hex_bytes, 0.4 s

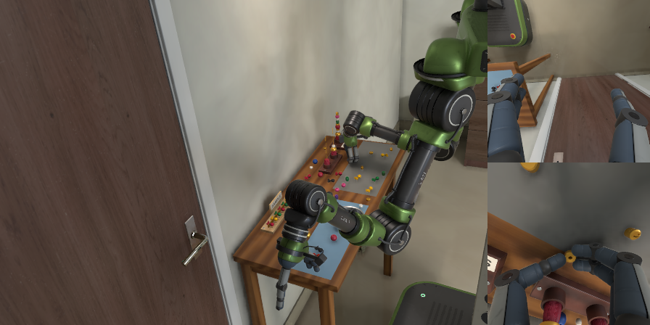R 325 1077 1712, 0 100 0, 11 0 -99, 8, tips 0 -12 128, 12 12 130, -12 12 130. L 10 844 795, 0 100 0, -64 0 -77, 126, tips 0 75 145, 12 -74 147, -12 -74 147. Base. Camera 1880, -8 51 86, 99 15 0

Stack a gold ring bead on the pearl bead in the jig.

76B7D0499800800800F5F8007F480B80080080080080E802800800800800800800000800800800800800800800800800800800800
